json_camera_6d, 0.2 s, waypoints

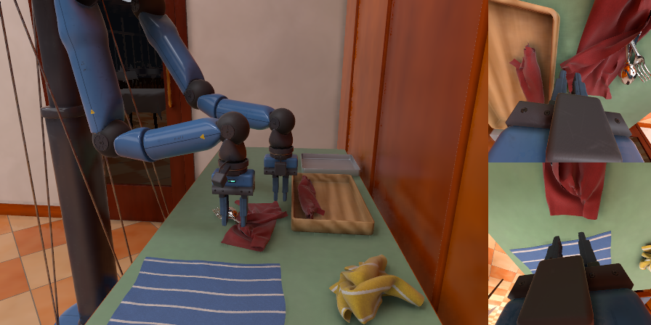R -23 138 854, 1 96 29, 99 3 -13, 34. L 108 99 1053, 1 96 29, -99 -2 13, 15. Base. Camera 468, -1 -96 -29
{"right": {"position": [-0.023, 0.138, 0.854], "rotation": [0.131, -0.286, 0.949, 0.991, 0.031, -0.127], "gripper": 0.034}, "left": {"position": [0.108, 0.099, 1.053], "rotation": [-0.128, 0.287, -0.949, -0.992, -0.024, 0.127], "gripper": 0.015}, "base": [0.000, 0.000, 0.000]}

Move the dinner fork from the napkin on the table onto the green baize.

{"right": {"position": [-0.025, 0.139, 0.850], "rotation": [0.131, -0.286, 0.949, 0.991, 0.031, -0.128], "gripper": 0.034}, "left": {"position": [0.087, 0.088, 1.042], "rotation": [-0.126, 0.285, -0.950, -0.992, -0.027, 0.124], "gripper": 0.020}, "base": [0.000, 0.000, 0.000]}
